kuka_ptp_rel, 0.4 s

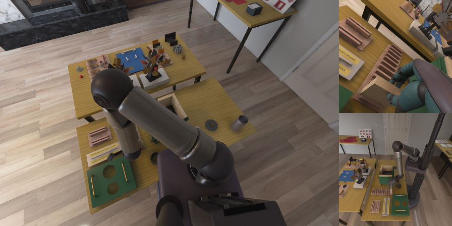R joints -55 62 15 120 54 -48 -12, 276 334 148, 1 0 -100, 96 29 1, 14, tips 15 32 124, 24 60 126, 6 61 125, -10 40 61, -21 40 55. Torso joints 835. Base. Camera 6 148 981, 46 -7 -88, -14 -99 0

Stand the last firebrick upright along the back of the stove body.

PTP_REL {A1 0.34, A2 -13.56, A3 0.91, A4 5.12, A5 9.61, A6 5.11, A7 -9.03}
GRIP(0.0)
SET_ring({ring_x 0.2, ring_y 1.2, ring_z -4.0})
SET_little({little_x -0.7, little_y -0.1, little_z -2.4})
